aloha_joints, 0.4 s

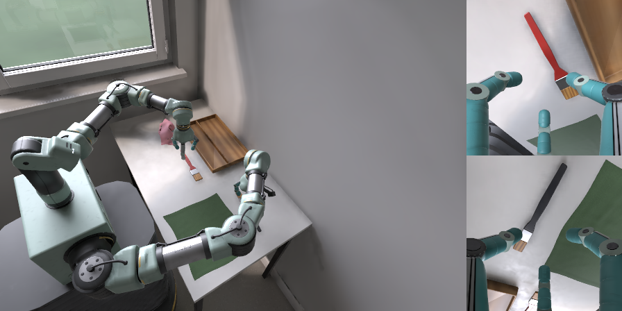R joints 97 23 -94 70 -120 111 20, 603 -153 895, 0 0 -100, -99 16 0, 65, tips 0 -41 146, 35 20 147, -35 21 147. L joints 100 42 -95 100 -118 110 19, 506 218 894, 0 0 -100, 100 -7 0, 66, tips 0 41 147, 36 -20 147, -36 -20 147. Torso joints 256. Base. Camera 137 -536 1788, 46 50 -73, 81 -57 11
[1.741, 0.732, -1.655, 1.753, -2.064, 1.911, 0.330, 0.46, 0.000, 0.041, 0.147, 0.036, -0.020, 0.147, -0.036, -0.020, 0.147, 1.701, 0.409, -1.637, 1.228, -2.092, 1.944, 0.345, 0.46, 0.000, -0.041, 0.146, 0.035, 0.020, 0.147, -0.035, 0.021, 0.147, 0.256, 0.000, 0.000, 0.000]

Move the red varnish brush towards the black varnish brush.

[1.713, 0.728, -1.656, 1.751, -2.076, 1.888, 0.342, 0.46, 0.000, 0.041, 0.147, 0.035, -0.021, 0.147, -0.035, -0.021, 0.147, 1.675, 0.408, -1.637, 1.221, -2.099, 1.921, 0.355, 0.46, 0.000, -0.041, 0.146, 0.035, 0.021, 0.147, -0.036, 0.021, 0.147, 0.256, 0.000, 0.000, 0.000]
